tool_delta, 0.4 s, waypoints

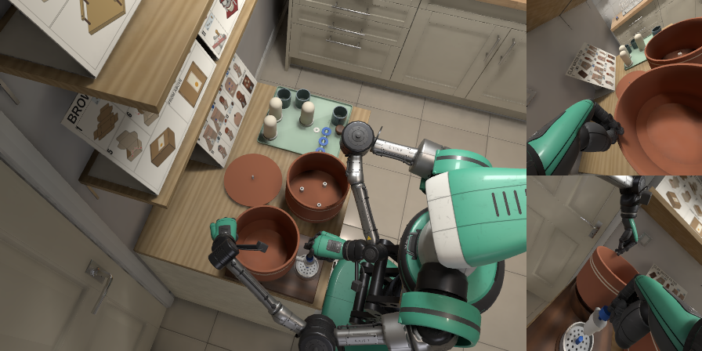R 144 1390 396, -34 93 10, -89 -36 28, 0, tips 21 44 80, 17 49 125, 6 44 74, -10 40 66, -23 38 60. L -101 1342 435, -1 100 1, 9 1 -100, 0, tips 16 -55 119, 25 -50 126, 5 -41 120, -10 -42 60, -21 -40 54. Base. Camera 1556, 0 90 43, 100 0 0

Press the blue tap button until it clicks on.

R500501502501500500500t500501500i501495498m500500500r500500500l500500500 L498501506499501500500t499510503i499504499m501493505r500500501l501501500 B500500500
